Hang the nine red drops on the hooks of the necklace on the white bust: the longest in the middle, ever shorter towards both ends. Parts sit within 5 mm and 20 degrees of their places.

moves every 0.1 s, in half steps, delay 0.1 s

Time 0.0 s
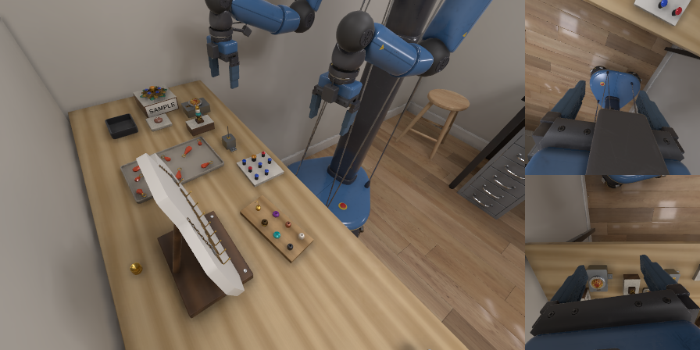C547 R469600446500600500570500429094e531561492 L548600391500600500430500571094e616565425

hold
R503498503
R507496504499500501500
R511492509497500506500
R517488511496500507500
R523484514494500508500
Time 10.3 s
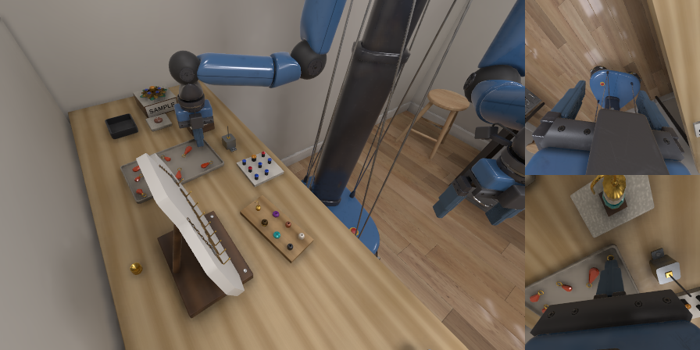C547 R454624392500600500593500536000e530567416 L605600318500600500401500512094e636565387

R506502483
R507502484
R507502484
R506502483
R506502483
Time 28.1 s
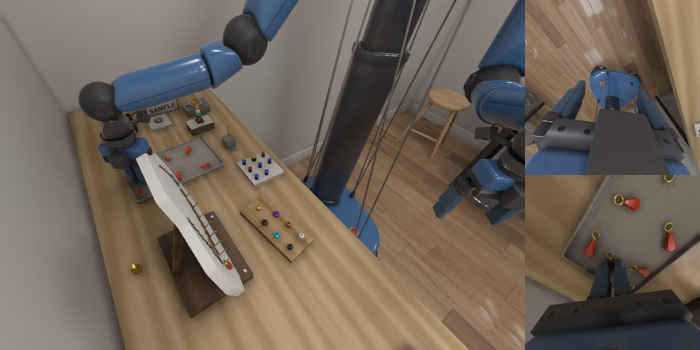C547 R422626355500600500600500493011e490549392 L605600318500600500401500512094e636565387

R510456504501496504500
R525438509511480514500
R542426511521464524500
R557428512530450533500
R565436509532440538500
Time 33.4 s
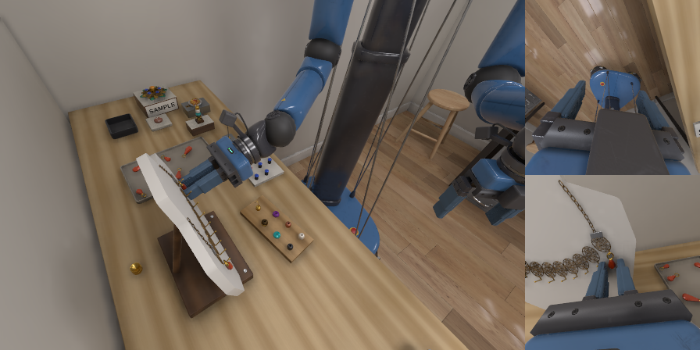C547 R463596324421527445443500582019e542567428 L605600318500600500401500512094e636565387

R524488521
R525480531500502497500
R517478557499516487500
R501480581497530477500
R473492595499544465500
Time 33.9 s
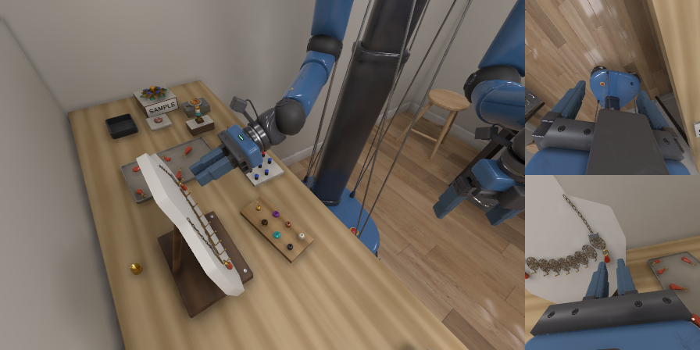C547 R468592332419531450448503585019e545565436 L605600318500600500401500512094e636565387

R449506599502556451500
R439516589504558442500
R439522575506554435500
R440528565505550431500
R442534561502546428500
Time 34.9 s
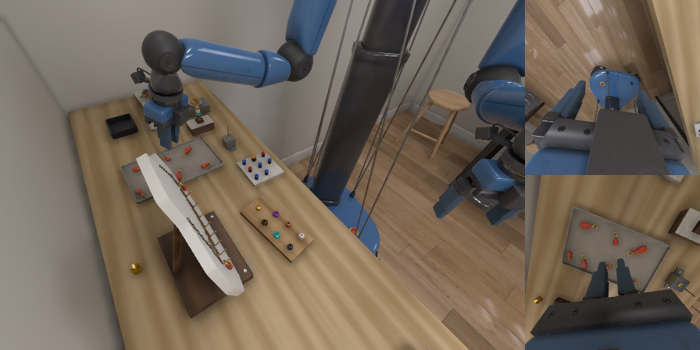C547 R441608371486599503539503592019e518564407 L605600317500600500401500512094e636565387

R494542508496506487500
R500524503
R500508500
R500502500
hold
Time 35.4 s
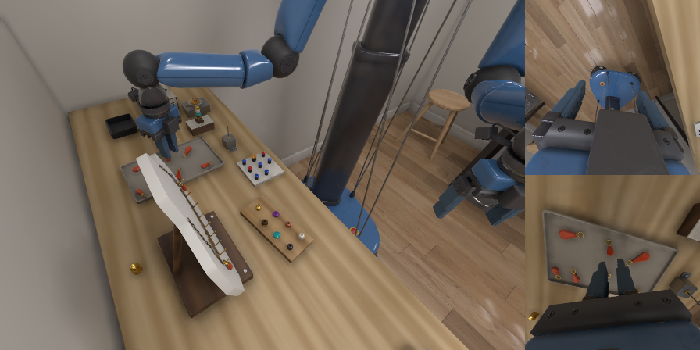C547 R438618373500600500545500589019e511562406 L605600318500600500401500512094e636565387

hold
hold
hold
R494510503
R489520506501502499500
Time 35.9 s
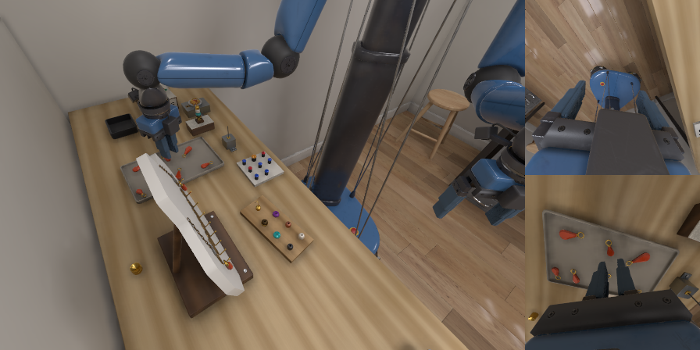C547 R438618373500600500545500590019e511562406 L605600318500600500401500512094e636565387

R490524504
R494524503
R499522501
R500516500
R501508499
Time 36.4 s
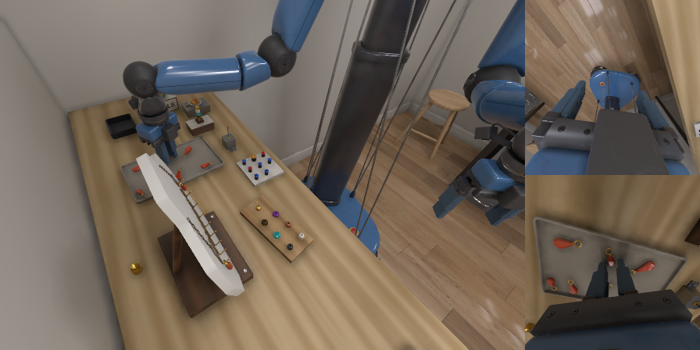C547 R436624374501600500545499589019e509561406 L605600318500600500401500512094e636565387

R500504500
R500502500
hold
hold
R500500500500500500481
hold
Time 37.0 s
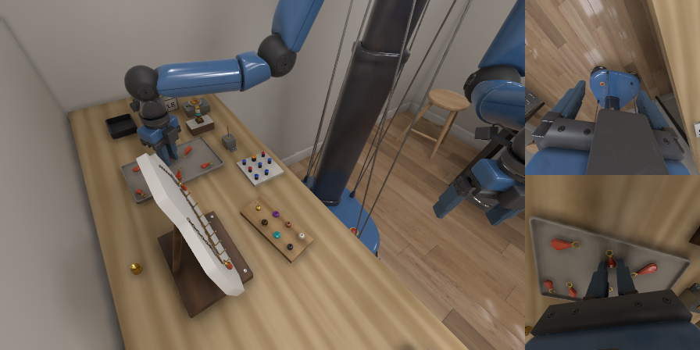C547 R436626374501600500545499589019e509561406 L605600318500600500401500512094e636565387

hold
hold
hold
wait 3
R504478499
R510454493500498503500
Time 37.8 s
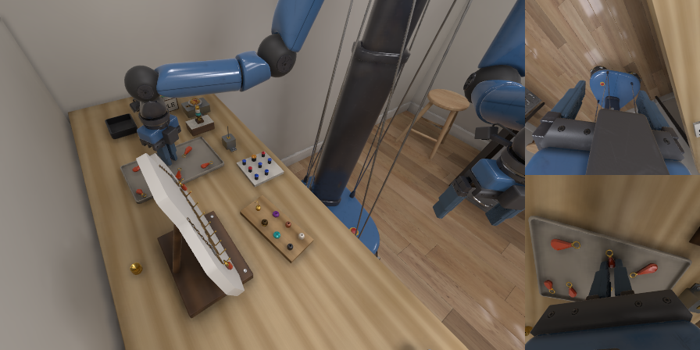C547 R436626374501600500545499589013e509561406 L605600318500600500401500512094e636565387

R523438477500492511500
R541430462498486521500
R560436449498478533500
R575448440498472541500
R584460434497468548500
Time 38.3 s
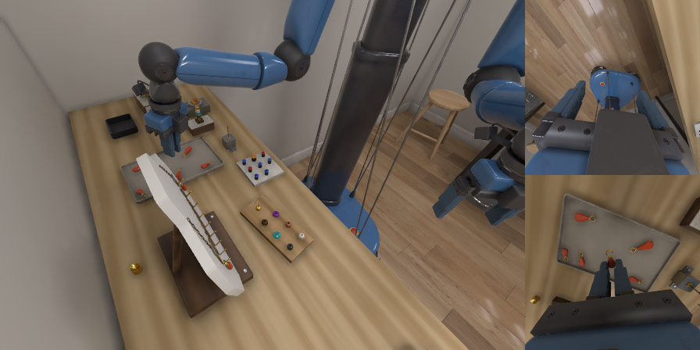C547 R445610366485599499535507593013e521565408 L604600318500600500401500512094e636565387

R584468431496464552500
R581474425497462554500
R581478420496460555500
R578482414496460555500
R577484410496460555500
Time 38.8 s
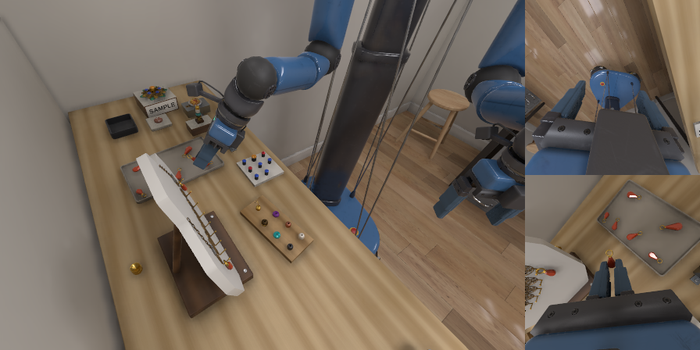C547 R468601347442580483495517598013e541567425 L605600318500600500401500512094e636565387

R575486403497460554500
R574488398498464549500
R568490396497466542500
R563494393497470537500
R551500396498476530500
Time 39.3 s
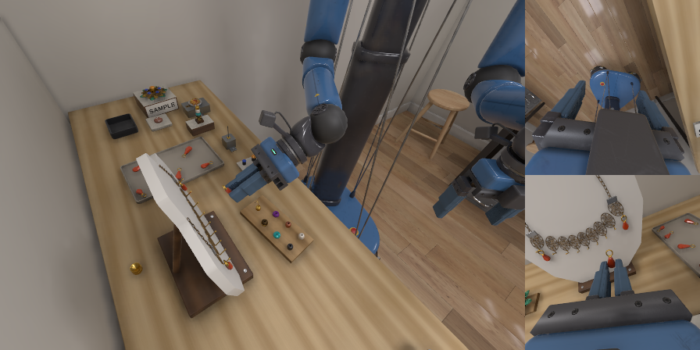C547 R488597321422545457456508589013e538567425 L605600318500600500401500512094e636565387

R537504404500482523500
R516508428499490513500
R499510453
R493506476500498500500
R494502491
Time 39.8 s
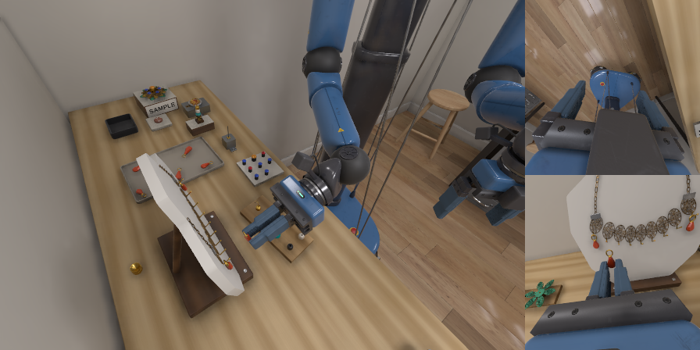C547 R496598298421530446444500583013e539567409 L605600317500600500401500512094e636565387

hold
R499500501
hold
hold
hold
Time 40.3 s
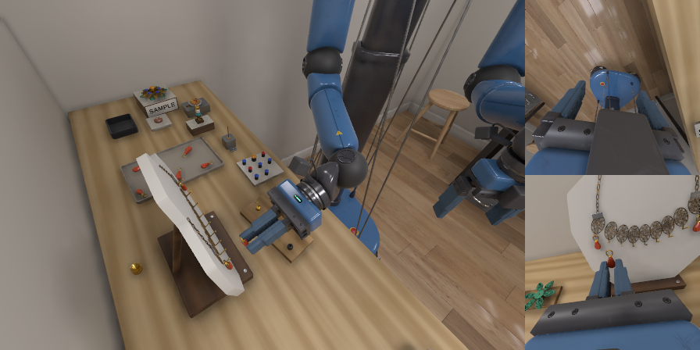C547 R495599297422530446443500582013e538566408 L605600318500600500401500512094e636565387

R490496493
R479492487
R477492486
R480494489501502499500
R486498491
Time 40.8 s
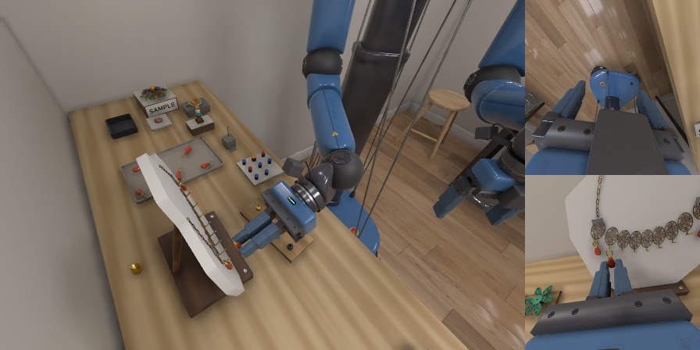C547 R492598295422530446443500582013e538566405 L605600318500600500401500512094e636565387

R490504493
R492506494
R493504496
R493506496
R493506496
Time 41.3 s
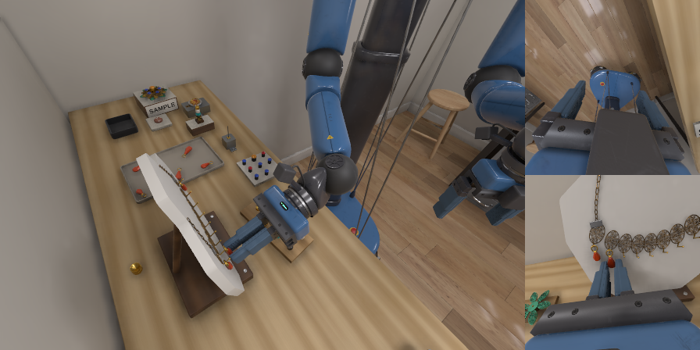C547 R489598293421531447444500583013e538566403 L605600318500600500401500512094e636565387

R494506497499500501500
R496506496499500504500
R497506497499500504500
R497504500497500503500
hold
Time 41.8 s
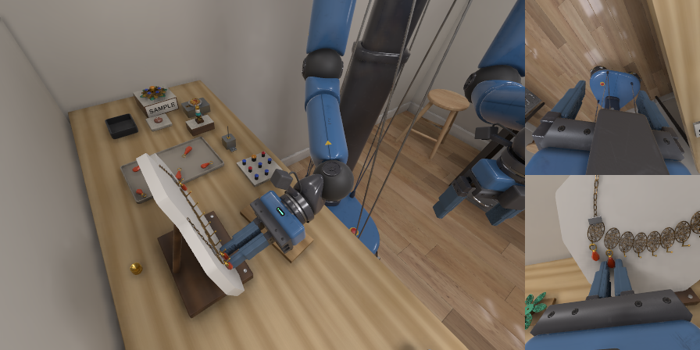C547 R487600291421529446444499583013e537565401 L605600318500600500401500512094e636565387

hold
hold
R500500500500500500510
R500500500500500500508
hold
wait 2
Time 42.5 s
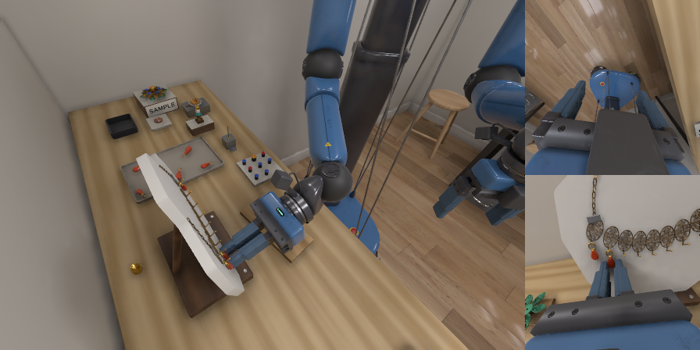C547 R487601292421528446444500583013e537565401 L605600318500600500401500512094e636565387

hold
hold
hold
R507496504
R514492511
R524484518
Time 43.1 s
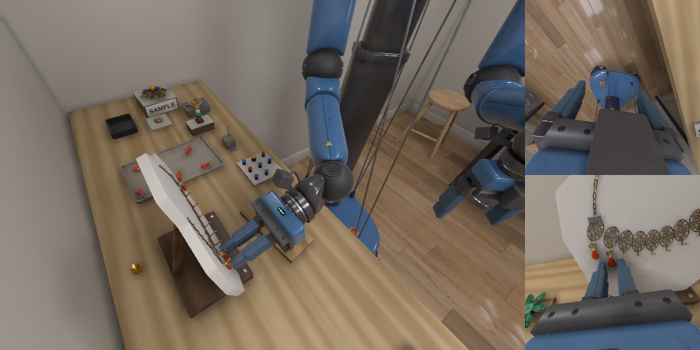C547 R488600292421528446444500583021e537565401 L605600317500600500401500512094e636565387

R531474528496504499500
R524458555483520486500
R511448579469536472500
R491452593459548464500
R474464599451556462500
